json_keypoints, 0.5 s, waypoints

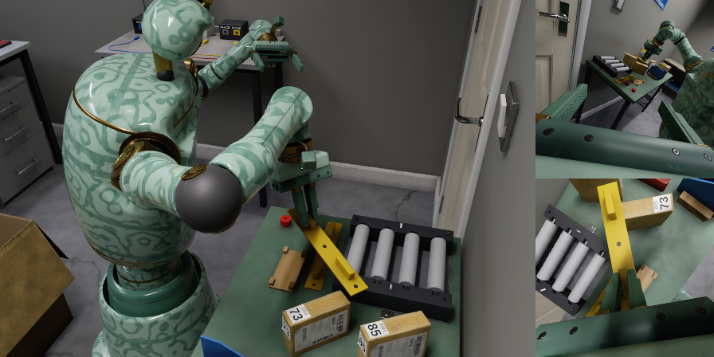R 430 -295 173, 15 -33 -93, -90 -44 1, 11. L 409 332 237, 25 -95 -17, -95 -28 17, 110. Base. Camera 358 -1017 760, 0 83 -56, 100 -3 -4
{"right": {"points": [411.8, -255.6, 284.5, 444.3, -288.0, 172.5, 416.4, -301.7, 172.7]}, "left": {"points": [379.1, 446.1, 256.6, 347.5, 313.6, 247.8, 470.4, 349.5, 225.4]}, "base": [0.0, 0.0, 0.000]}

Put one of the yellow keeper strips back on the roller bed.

{"right": {"points": [465.9, -320.7, 234.2, 524.1, -334.6, 129.7, 516.2, -353.0, 129.7]}, "left": {"points": [378.8, 445.8, 256.9, 347.4, 313.3, 247.9, 470.2, 349.5, 225.6]}}
